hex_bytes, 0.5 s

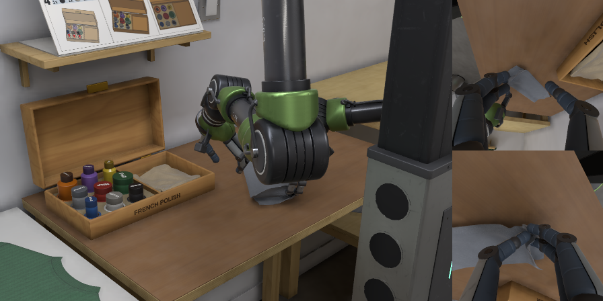R 179 675 1351, -11 99 -1, 8 0 -100, 0, tips 0 -4 142, 12 7 145, -12 6 145. L 10 561 1267, 26 91 33, -82 2 58, 57, tips 0 38 145, 12 -37 147, -12 -37 146. Base. Camera 1527, 0 39 92, 100 -1 0

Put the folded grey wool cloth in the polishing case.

75C7485DB89B80B7F2FFF8007B882680083E82580083D8198008008008008008008AD800800800800800800800800800800800800
